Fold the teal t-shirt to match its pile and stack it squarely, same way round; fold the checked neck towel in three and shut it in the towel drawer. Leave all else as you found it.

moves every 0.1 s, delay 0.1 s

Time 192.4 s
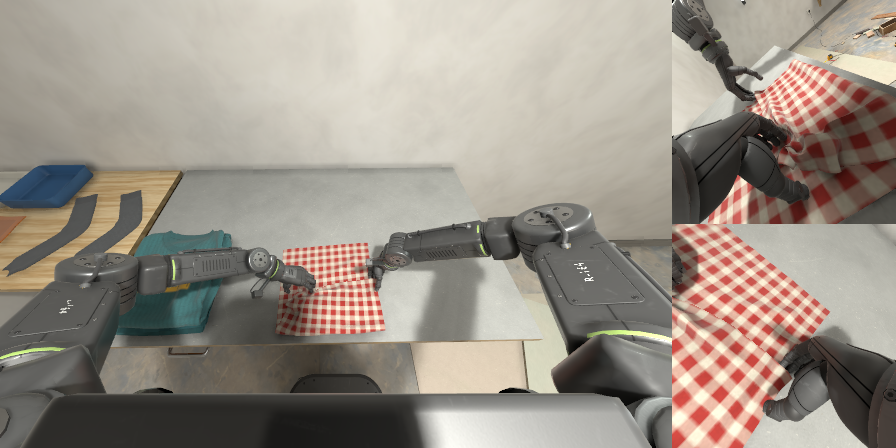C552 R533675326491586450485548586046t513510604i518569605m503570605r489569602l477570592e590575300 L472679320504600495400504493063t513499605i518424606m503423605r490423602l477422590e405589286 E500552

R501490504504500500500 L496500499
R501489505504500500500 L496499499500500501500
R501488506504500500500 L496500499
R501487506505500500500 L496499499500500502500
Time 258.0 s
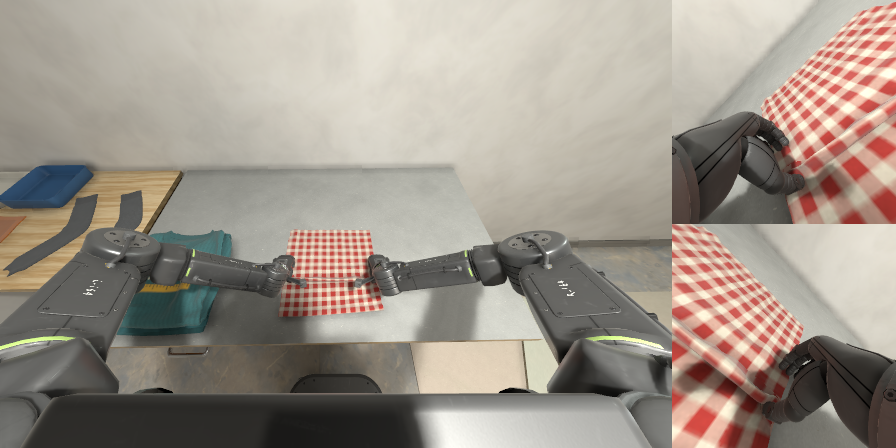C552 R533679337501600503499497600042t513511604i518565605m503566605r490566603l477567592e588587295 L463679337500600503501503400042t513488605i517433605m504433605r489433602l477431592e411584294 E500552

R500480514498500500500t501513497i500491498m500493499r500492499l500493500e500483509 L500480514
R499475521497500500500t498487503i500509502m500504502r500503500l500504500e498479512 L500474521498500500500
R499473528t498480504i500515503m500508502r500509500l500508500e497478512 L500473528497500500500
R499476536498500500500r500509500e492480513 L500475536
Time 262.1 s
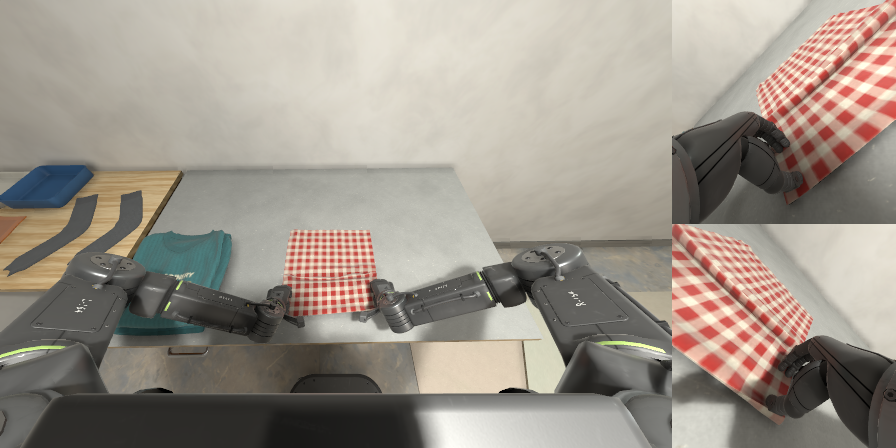C552 R533680315500600502492498600034t513517604i518563605m503563605r490564602l476566592e594589290 L464680310501600502503502400036t513485604i517437605m504437605r489436602l477435592e405590286 E500552

hold
Rt499498501 Lm499500500
Rt500500501i500498500m500497500r500497500l501498500 Lt500498500i500503500m500503500r500503500l500503500
Rt500503500i500496500m500495500r500495500l501495500 Lt500495500i500506500m500505500r500505500l500505500
Rt500504500m500495500r500495500 Lm500505500l500505500
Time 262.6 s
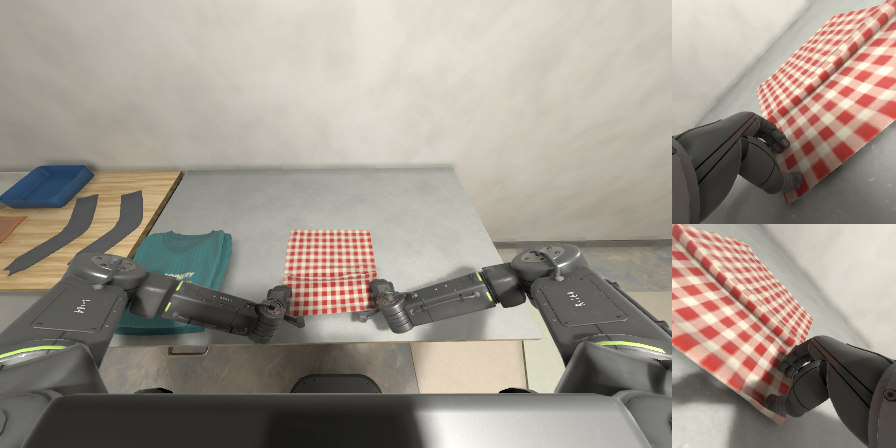C552 R533680315500600502492498600033t512517604i518563605m503563605r490563602l477565592e594589291 L464680311501600503503503400035t513485604i517437605m503437605r489437602l477435592e405590286 E500552

Rt500504500i500496500m500495500r500495500l500496500 Li500506500m500505500r500505500l500505500
Ri500496500m500495500r500495500l500496500 L500501500t500496500i500506500m500505500r500505500l500505500
Rt500504500i500496500m500495500r500495500l500495500 Lt500496500i500506500m500505500r500505500l500505500
Rt500505500i500496500m500495500r500494500l500495500 Lt500495500i500506500m500505500r500505500l500505500
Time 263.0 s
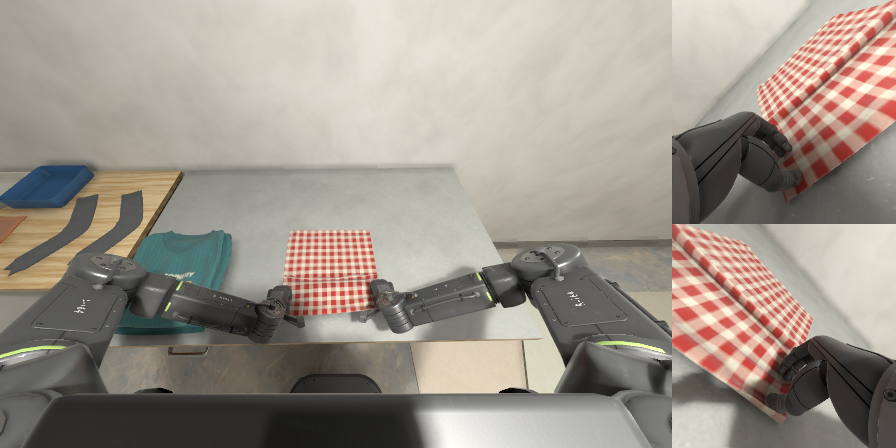C552 R533680315500600502492498600025t512519604i518557605m503556605r490555602l477558592e594589291 L464680311501600503503503400024t512481604i517446606m503444605r489444602l477443592e405590286 E500552

Ri500496500m500495500r500494500l500495500 Lt500495500i500506500m500505500r500505500l500505500
Rt500506500i500496500m500495500r500494500l500495500 Lt500495500i500506500m500505500r500505500l500505500
Rt501506500i500496500m500495500r500494500l500495500 Lt500494500i500506500m500505500r500505500l500505500
Rt501506500i500496500m500495500r500494500l500495500 Lt500494500i500507499m500505500r500505500l500505500
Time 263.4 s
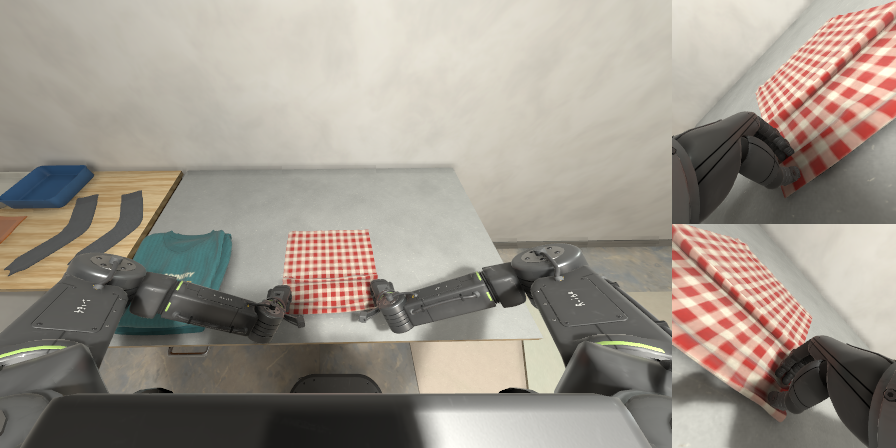C552 R533680315500600502492498600016t512522605i518552605m503550605r490548602l477552592e594589291 L464680311501600503503503400014t512477605i517453606m503450605r489450602l476449592e405590286 E500552

Rt501507500i500496500m500495500r500494500l500494500 Lt500494500i500507499m500506500r500505500l500505500
Rt500507500i500495500m500495500r500494500l500494500 Lt500494500i500506499m500506500r500505500l500505500
Rt500508499i500495500m500495500r500495499l500494500 Lt500493500m500506500r500505500l501505500
Rt500503499i500495500m500494500l500494500 Lt500497499m500506499r500505500l501505500
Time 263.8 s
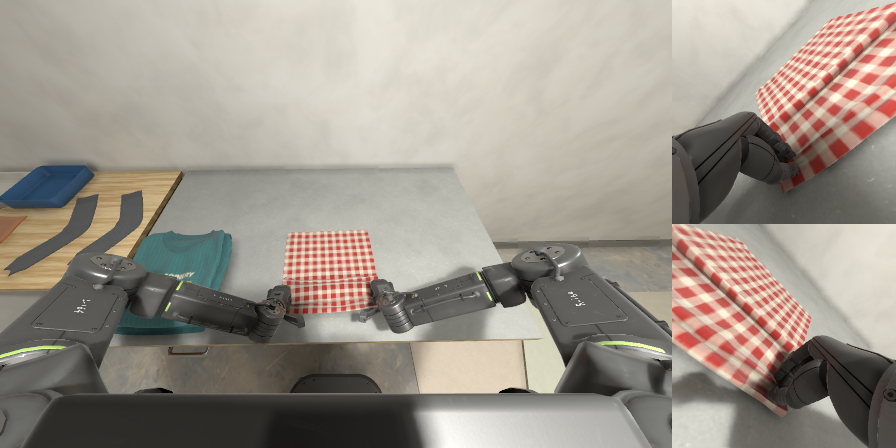C552 R533680315500600502492498600007t512526605i518547605m503544606r489541603l477545592e594589291 L464680311501600503503503400005t512474606i518459605m503455606r489456602l476456592e405590287 E500552

Ri500495499m500494499 Lt501493499i500501500m500503499r501505500
Ri500494499m500497499 Lt502480494i499507498m501505497
Rm500500499 Lt504468487i498514494m501508495
Ri500496499 Lt505462480i498518491m501511494
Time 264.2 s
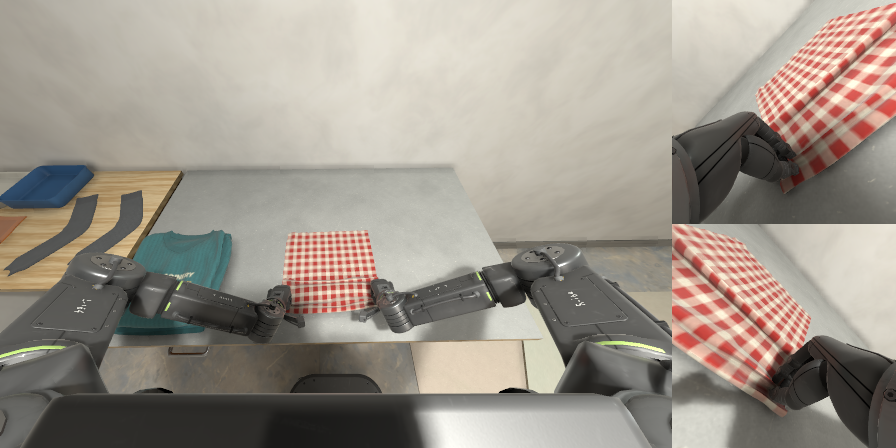C552 R533680316500600502492498600003t512525605i518542605m503541606r489538602l476540592e594589291 L464680311501600503503503400002t513472606i518459605m504457606r490461602l477460592e405590286 E500552

Rt501515495i499494497m501496498 Lt505463480i497519490
Rt503527489i498488494m501492496
Rt505535482i498484491m501489495 Lt505463480
Lt505463480
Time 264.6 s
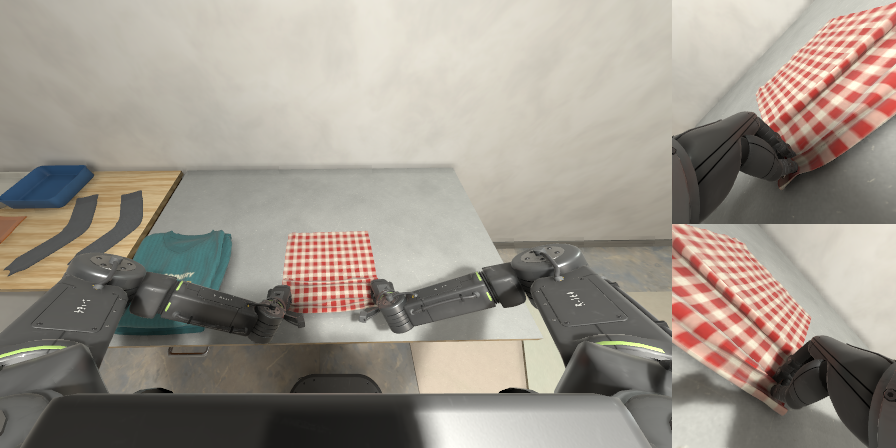C552 R533680316500600502492498600000t513529604i518541605m504541605r489538602l477540592e594589291 L464680311501600503503503400000t513471605i518459605m502460604r490462602l477460592e405590286 E500552

Rt504531484i497484492 Li497519490m502509496
hold
Ri498482491m501490495
Rt504530483i498481490 Lm500509495
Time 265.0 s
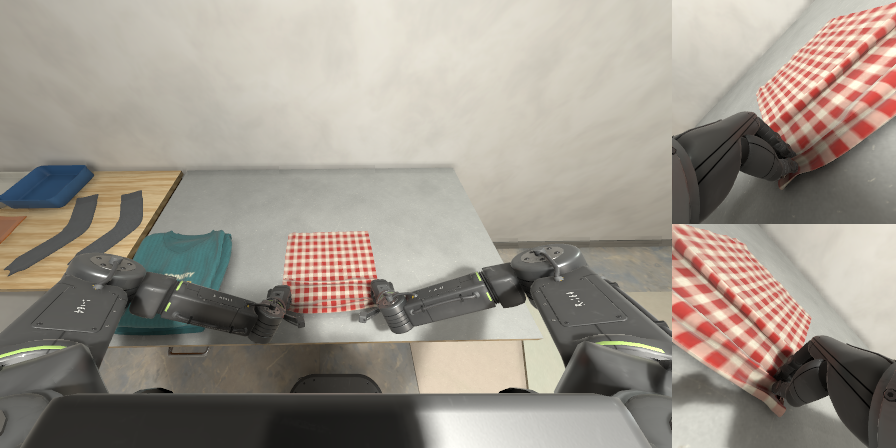C552 R533680315500600502492498600000t513533604i518542605m503539605r489538602l477540592e594590291 L464680311501600503503503400000t513471605i518459605m504460605r490462602l477460592e405590286 E500552

Rm501490495
hold
Rt504531483
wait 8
R501494499499500500500 L500495500499500500500
R501487500498501500500 L500487501497500500500
R501480500497501500500e506486505 L500480503
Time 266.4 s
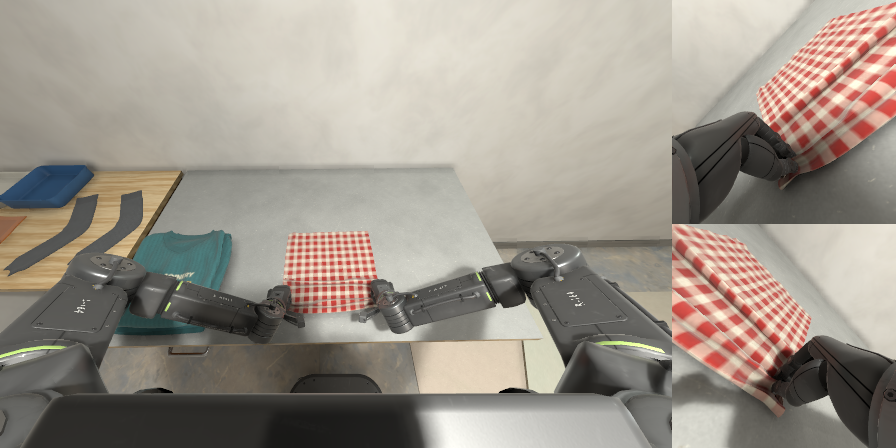C552 R533680315500600502492498600000t513533604i518542605m504538605r489538602l477540592e594589291 L464680311501600503503503400000t513471605i518459605m505460605r490462602l477460592e405590286 E500552

R500476500496501500500e506483506 L500476503496500500500e493482506
R500475499496501500500e506482506 L500475503e494481507
R500477499496501500500e506484505 L500476503496500500500
R500483499 L500483502
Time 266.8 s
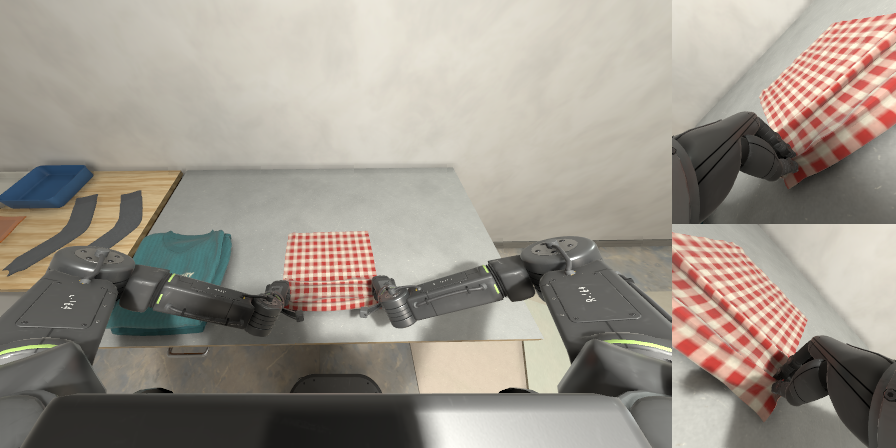C552 R533673315500600498493502600000t513533604i518542605m504538605r489538602l477540592e596585292 L464673311501600499503499400000t513471605i518459605m505460605r490462602l477460592e403585287 E500552

hold
hold
L500498499
hold
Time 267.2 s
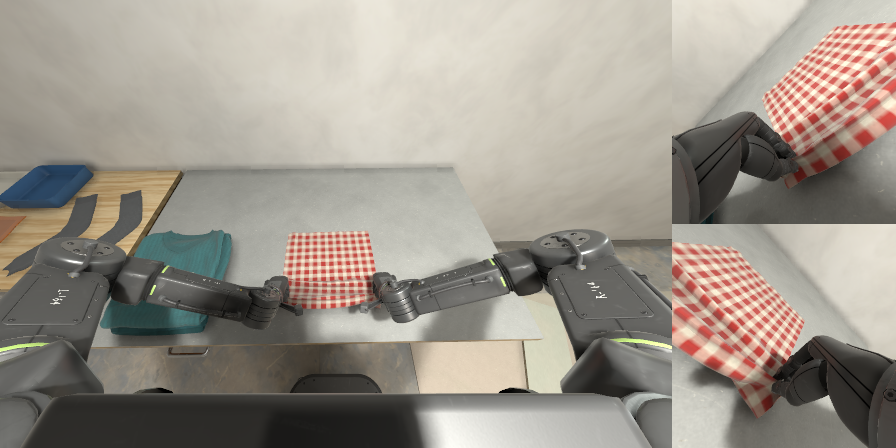C552 R533669315500600496494504600000t513533604i518542605m504538605r489538602l477540592e598582292 L464669312501600496503496400000t513471605i518459605m505460605r490462602l477460592e401581288 E500552

hold
hold
R500502496 L500502497
R500504492 L500504495
R500508488 L501509493
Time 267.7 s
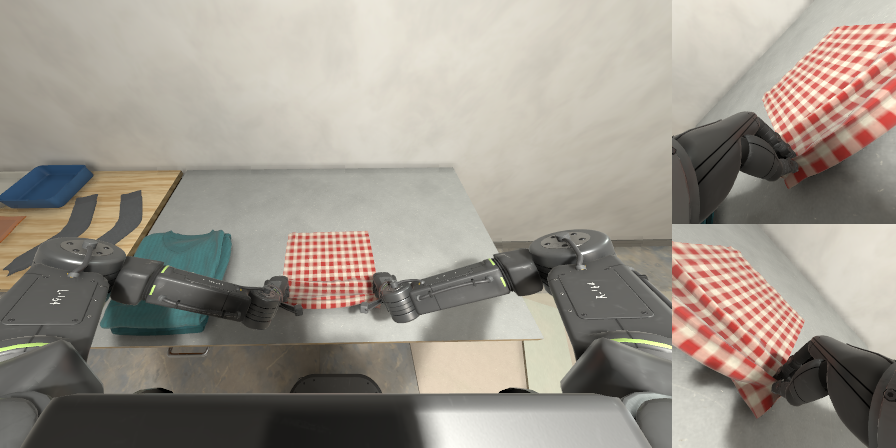C552 R533669315500600496494504600000t513533604i518542605m504538605r489538602l477540592e598582292 L464669312501600496503496400000t513471605i518459605m505460605r490462602l477460592e401581288 E500552

R500512486 L501512492
R500516489501499500500 L501516493501500500500
R501518494502499500500 L500518495503500500500
R500518500504499500500 L500517497
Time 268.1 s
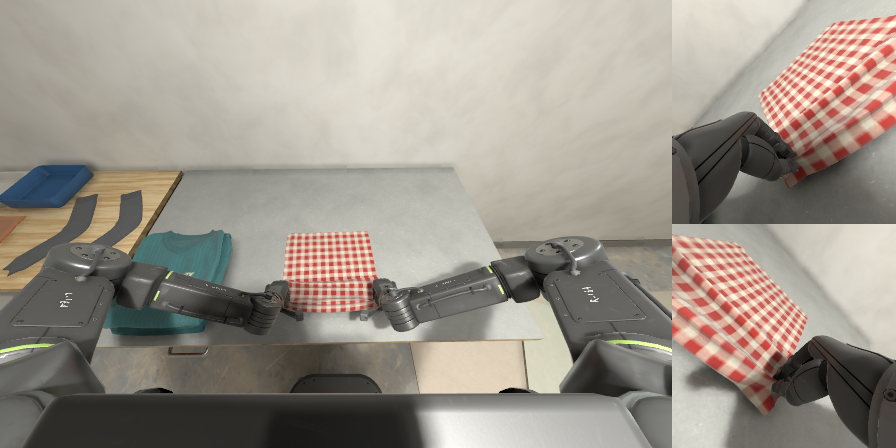C552 R533673311500600496493504600000t513533604i518542605m504538605r489538602l477540592e597585291 L464673310501600497503497400000t513471605i518459605m505460605r490462602l477460592e402584287 E500552

R500517505505499500500e492510499 L500514499503500500500
R500513508505499500500
R500509509 L500504501
R500505506
